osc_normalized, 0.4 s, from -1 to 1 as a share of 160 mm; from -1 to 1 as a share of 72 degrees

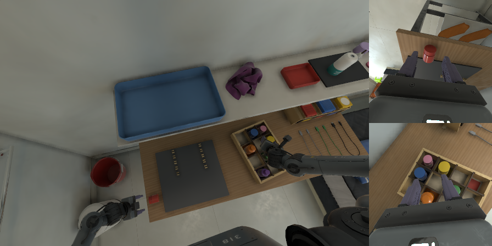R 280 -530 199, 44 -48 -76, -73 -68 0, 51. L 180 243 103, -2 -32 -95, 100 -5 0, 59. Base. Head -17 69. Camera 213 -16 1036, 35 -11 -93, -29 -96 0

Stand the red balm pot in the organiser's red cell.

[0.000, 0.000, 0.000, 0.000, 0.000, 0.000, -0.09, 0.001, -0.091, -0.268, -0.130, 0.007, 0.003, -0.26, 0.000, 0.000, 0.000, 0.000, 0.000]
